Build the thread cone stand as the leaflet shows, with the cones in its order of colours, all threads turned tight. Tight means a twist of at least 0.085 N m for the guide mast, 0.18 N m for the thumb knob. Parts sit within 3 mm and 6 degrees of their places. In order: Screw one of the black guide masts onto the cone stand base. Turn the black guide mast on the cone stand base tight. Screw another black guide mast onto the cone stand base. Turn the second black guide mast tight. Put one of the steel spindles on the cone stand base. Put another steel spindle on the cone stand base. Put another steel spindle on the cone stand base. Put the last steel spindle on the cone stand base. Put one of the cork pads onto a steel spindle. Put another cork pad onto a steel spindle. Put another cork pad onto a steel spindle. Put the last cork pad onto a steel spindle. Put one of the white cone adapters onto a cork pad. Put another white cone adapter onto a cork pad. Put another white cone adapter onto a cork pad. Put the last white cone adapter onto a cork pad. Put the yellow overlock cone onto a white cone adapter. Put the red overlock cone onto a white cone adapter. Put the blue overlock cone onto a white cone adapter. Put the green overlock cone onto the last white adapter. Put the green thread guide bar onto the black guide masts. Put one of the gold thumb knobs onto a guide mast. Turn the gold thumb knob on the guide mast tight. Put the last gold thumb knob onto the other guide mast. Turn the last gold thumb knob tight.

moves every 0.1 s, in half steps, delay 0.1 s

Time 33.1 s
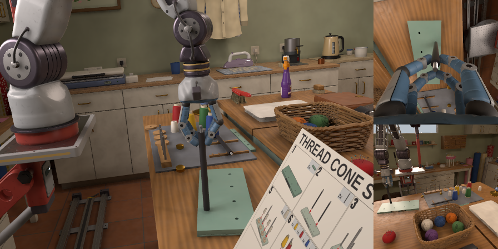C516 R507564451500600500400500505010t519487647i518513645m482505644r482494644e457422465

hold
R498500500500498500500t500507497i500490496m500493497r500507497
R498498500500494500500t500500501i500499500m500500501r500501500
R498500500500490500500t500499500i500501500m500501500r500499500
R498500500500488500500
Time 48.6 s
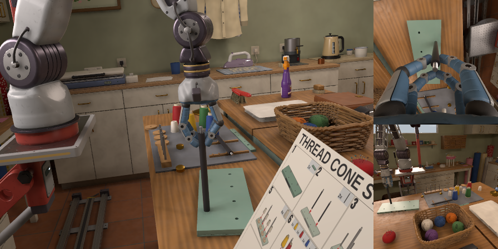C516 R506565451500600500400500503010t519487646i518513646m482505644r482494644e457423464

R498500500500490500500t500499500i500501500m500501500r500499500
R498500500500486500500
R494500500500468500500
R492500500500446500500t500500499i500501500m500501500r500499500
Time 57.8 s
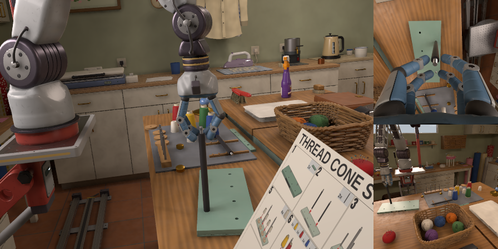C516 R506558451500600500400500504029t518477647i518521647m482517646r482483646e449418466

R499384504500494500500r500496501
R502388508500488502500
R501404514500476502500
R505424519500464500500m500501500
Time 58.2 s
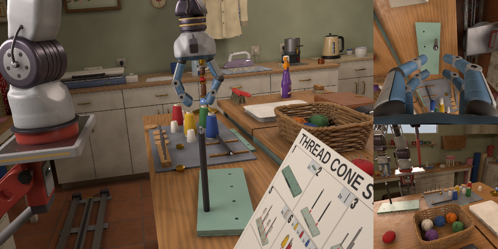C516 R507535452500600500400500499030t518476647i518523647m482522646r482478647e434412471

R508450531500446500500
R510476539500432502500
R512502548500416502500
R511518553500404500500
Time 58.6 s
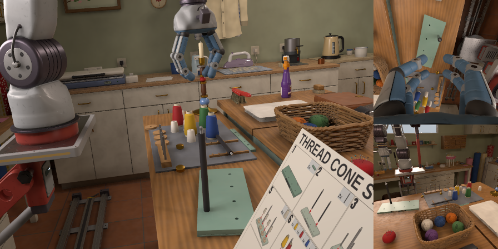C516 R508526459500600500408500460030t518477647i518523647m482523646r482478647e431411474

R513532559500394500500
R514540563500390500500
R516546564500388500500
R514546565500386500500
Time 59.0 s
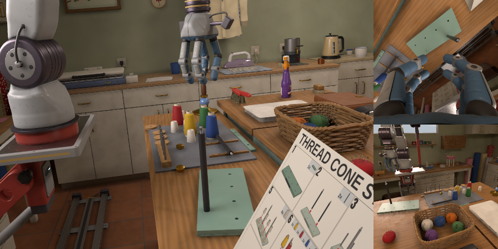C516 R511533471500600500459500409030t518477647i518523647m482523646r482478647e437413477

R514544563500386500500
R514546565500386500500
R516546564502386500500
R516546564502384500500
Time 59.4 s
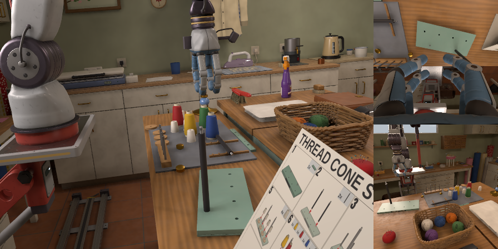C516 R513542484500600499537499407030t518477647i518523647m482523646r482478647e445416481

R514544563500384500500
R514544565500386500500
R514546565500386500500
R514546565500386500500
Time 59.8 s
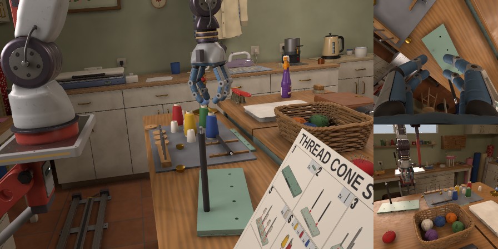C516 R517552498500600499596500471030t518477647i518523647m482523646r482478647e454420488

R514546565500386500500
R514544565500386500500
R514546563500386500500
R516544564500384500500
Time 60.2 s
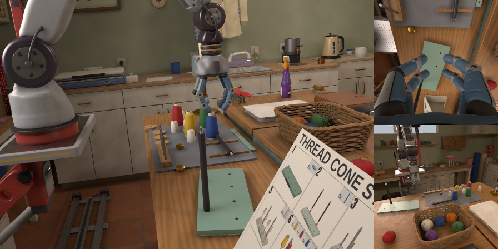C516 R519560509500600499592500539030t518477647i518523647m482523646r482478647e462426495

R516546564500384502500
R514544565500386500500
R514546563500386500500
R514544565502386500500
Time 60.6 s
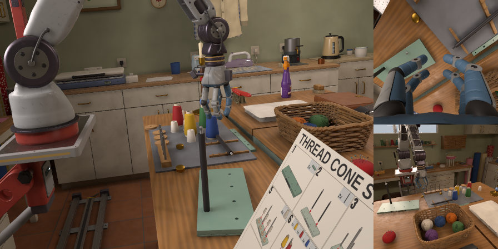C516 R522570522500600499536501593030t518477647i518523647m482523646r482478647e469433504

R514546565500386500500
R514544563500386500500
R514546565500384500500
R516546564500384500500
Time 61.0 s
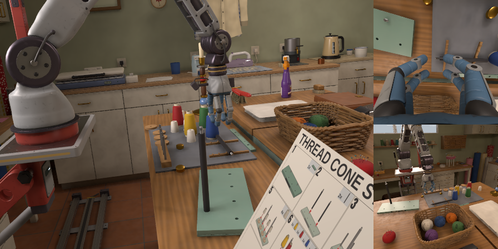C516 R525579535500600500459500591030t518477647i518523647m482523646r482478647e474441512

R514546565500386500500
R514544563500386500500
R513544561502390500500
R512544557502400500500
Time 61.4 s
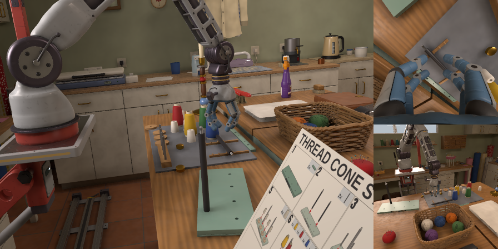C516 R528588548500600500406500534030t518477647i518523647m482523646r482478647e479451521

R509542543500424500500
R505538528500448500500
R503528514500474500500
R501516506
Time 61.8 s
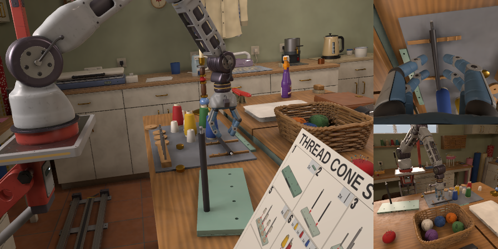C516 R530597556499600500401499485030t518477647i518523647m482523646r482478647e481458526

hold
R500500500501500498500
hold
R500500500500500500500
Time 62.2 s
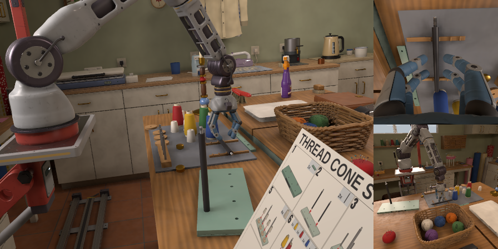C516 R530597556500600500401500485030t518477647i518523647m482523646r482478647e481459526

hold
hold
hold
R500502498
R499508496
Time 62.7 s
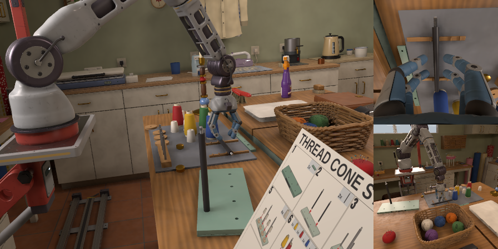C516 R530598556500600500401500485030t518477647i518523647m482523646r482478647e482459527

R499524494
R499538496500502500500
R500542498
R500536498
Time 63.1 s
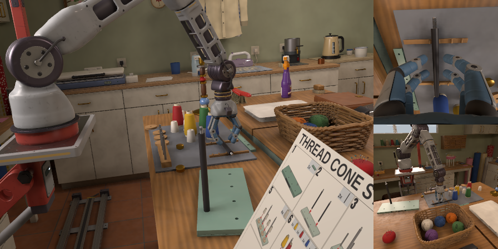C516 R529604555500600500401500486030t518477647i518523647m482523646r482478647e484463527

R500522500
R500512500
hold
hold
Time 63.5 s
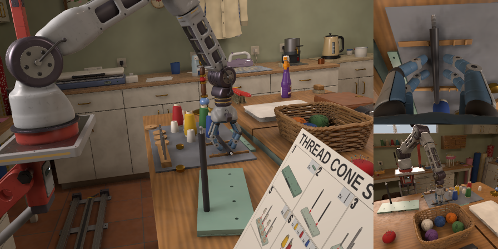C516 R529607555500600500401500486030t518477647i518523647m482523646r482478647e485465528

hold
Rt500503500i500497500m500497500r500504500
Rt500505500i500495500m500496500r500505500
Rt500505500m500496500r500505500
Rt500505500i500495500m500496500r500505500
Rt500505500i500495500m500496500r500505500
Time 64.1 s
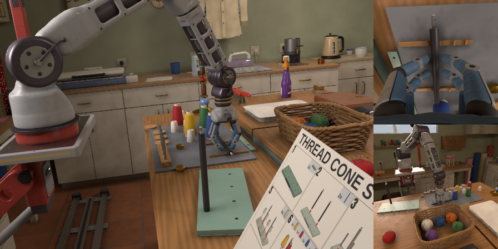C516 R529607555500600500401500486020t518482647i518518647m482519646r482483647e485465528

Rt500505500i500495500m500496500r500505500
Rt500505500i500495500m500496500r500506500
Rt500499500i500495500m500496500r500501500
Rt500499499i500500499m500495500
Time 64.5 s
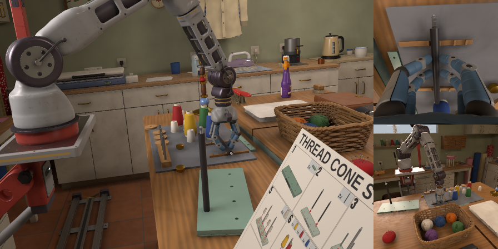C516 R529607555500600500401500486013t518486647i518514647m482515647r482486648e485465528

Rt500507497i500492496m500493497r500510496
Rt500519492i500478489m500480490r500526487
Rt500527486i500466480m500468480r500538477
R498498500t500528485i500463477m500464477r500540474
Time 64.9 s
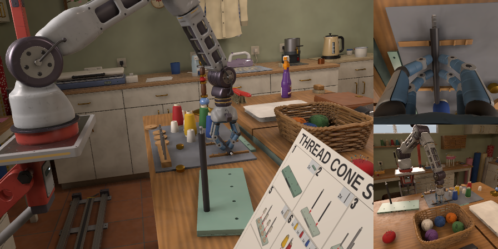C516 R529607555500600500401500486008t518488646i518512646m482513646r482488646e485465528

R498494500i500463477r500538475
R498478500t500526485
R500452500
R500420500
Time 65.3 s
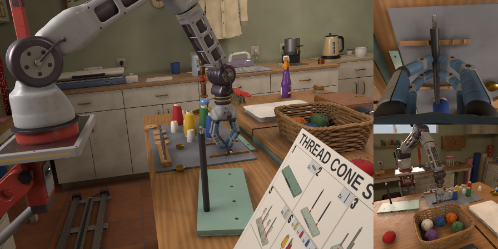C516 R529603555500600500401500486007t518489646i518512646m482513646r482489646e483462527

R500392498
R499376494498500500500
R498370490494500500500
R496378483487500499500
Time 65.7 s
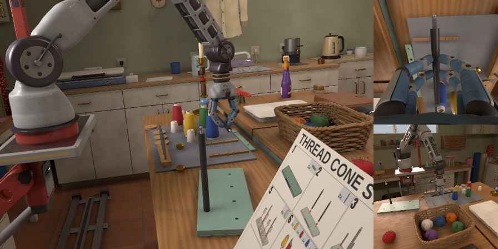C516 R529579554500600499401500486007t518489646i518512646m482513646r482489646e474446522

R491390473479500497500
R489408457468500498500
R484424444460502496500
R483442430449502494500
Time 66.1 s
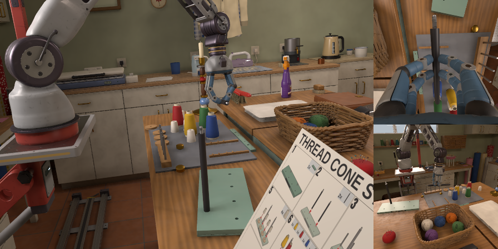C516 R527560546503598480401500486007t518489646i518512646m482513646r482489646e465437519

R476460419440502492500
R476478411436502491500
R475494407432502490500
R476510405430502491500
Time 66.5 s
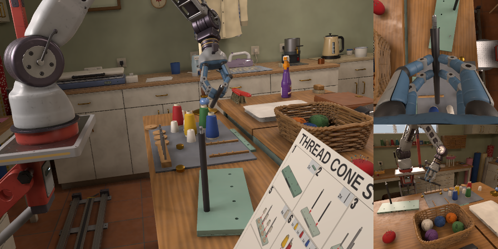C516 R522553527508581441401500487007t518489646i518512646m482513646r482489646e463437523

R477524407430502491500
R477536407430502491500
R475550407428502493500
R475558407430502493500
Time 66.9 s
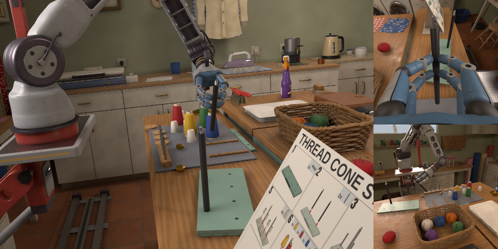C516 R518558508510544411401500489007t518489646i518512646m482513646r482489646e471451532

R475562409433502494500
R479560423443502494500
R486556444458500496500
R492542467474500496500
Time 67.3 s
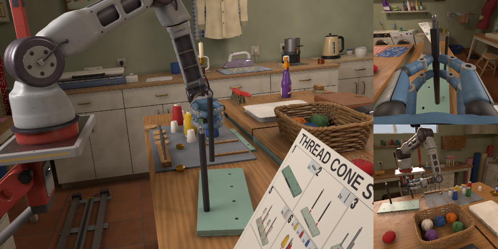C516 R513569491511503401401500489007t518489646i518512646m482513646r482489646e484475537

R496528484487500499500
hold
R500504500
R500500500
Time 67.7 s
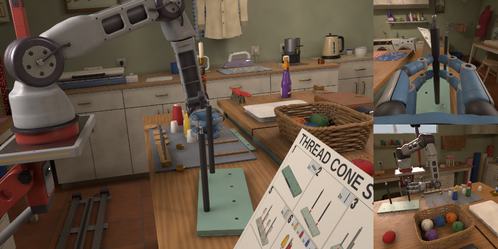C516 R513572490511500401401500489007t518489646i518512646m482513646r482489646e486481538

hold
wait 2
R496502501
R490504500
R482510500
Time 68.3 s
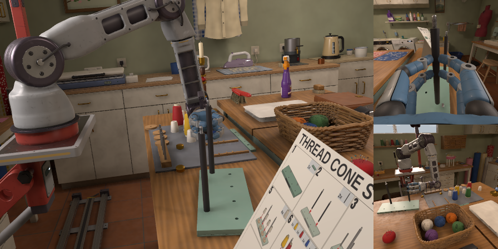C516 R512572490511500401401500489007t518489646i518512646m482513646r482489646e486481538

R476514502
R480516501
R489512499
R497510495
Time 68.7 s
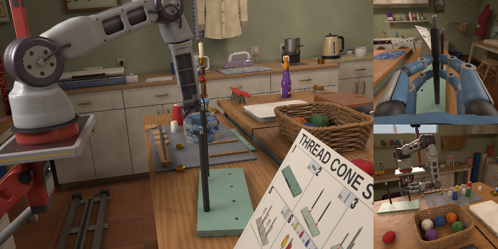C516 R509575490511500401401500489007t518489646i518512646m482513646r482489646e485483540

R499508494
R499512496
R501516496
R501518498
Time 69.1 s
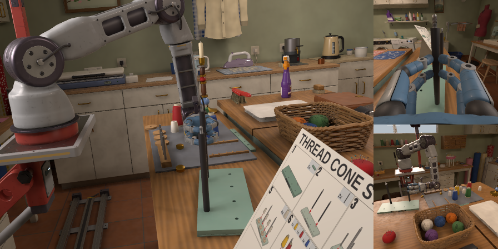C516 R508575489511499401401500489007t519489646i518512646m482513645r482489646e486483540

R500518500
hold
hold
R501518498
hold
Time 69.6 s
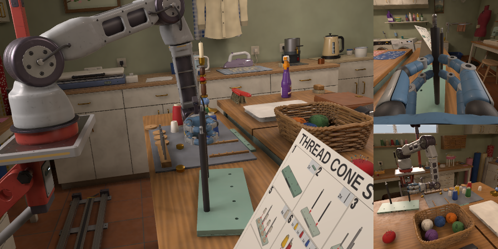C516 R508575490511499401401500489007t519489646i518512646m482513645r482489646e486484540

hold
R500514498
R500508498
R501496498502500500500
R506484499
R513478501
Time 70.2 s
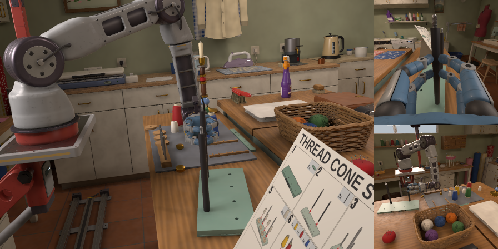C516 R509575489511500401401500489007t518489646i518512646m482513646r482489646e486482539

R519482501
R521492501
R517498502
R511500501
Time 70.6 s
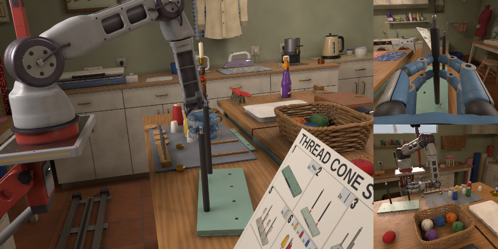C516 R512572490510500401401500490007t518489646i518512646m482513646r482489646e486481538

hold
hold
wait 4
R496502501
R492504502
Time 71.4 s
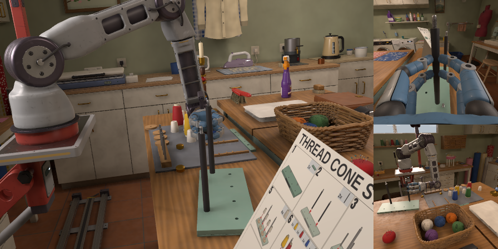C516 R513572490511500401401500489007t518489646i518512646m482513646r482489646e486481538

R482510502
R475514500
R479514499
R489512497
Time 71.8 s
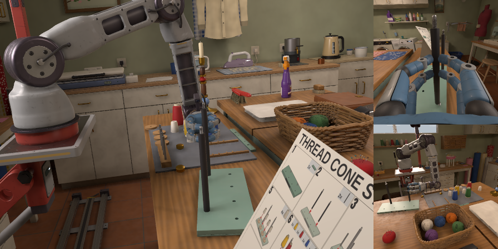C516 R509574490511500401401500489007t518489646i518512646m482513646r482489646e485482540

R497510497
R499510494
R501512496
R501514496
